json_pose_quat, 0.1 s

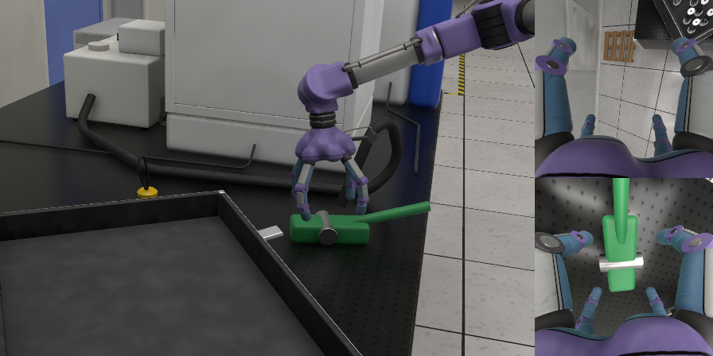R 345 -712 92, -10 17 -98, 85 52 0, 146, tips 0 -81 179, 85 0 179, 0 85 179, -85 0 179. L 472 416 549, 50 18 -84, 28 -96 -4, 195, tips 0 110 179, 110 0 179, 0 -110 179, -110 0 179. Camera 948 675 742, -29 -88 -37, -96 29 5
{"right": {"position": [0.345, -0.712, 0.092], "rotation": [0.087, -0.486, -0.868, -0.047], "gripper": 0.146, "thumb": [0.000, -0.081, 0.179], "index": [0.085, 0.000, 0.179], "middle": [0.000, 0.085, 0.179], "ring": [-0.085, 0.000, 0.179]}, "left": {"position": [0.472, 0.416, 0.549], "rotation": [0.058, -0.951, -0.132, -0.272], "gripper": 0.195, "thumb": [0.000, 0.110, 0.179], "index": [0.110, 0.000, 0.179], "middle": [0.000, -0.110, 0.179], "ring": [-0.110, 0.000, 0.179]}}

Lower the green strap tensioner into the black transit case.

{"right": {"position": [0.345, -0.711, 0.072], "rotation": [0.086, -0.486, -0.869, -0.047], "gripper": 0.141, "thumb": [0.000, -0.079, 0.179], "index": [0.080, 0.000, 0.179], "middle": [0.000, 0.081, 0.179], "ring": [-0.081, 0.000, 0.179]}}
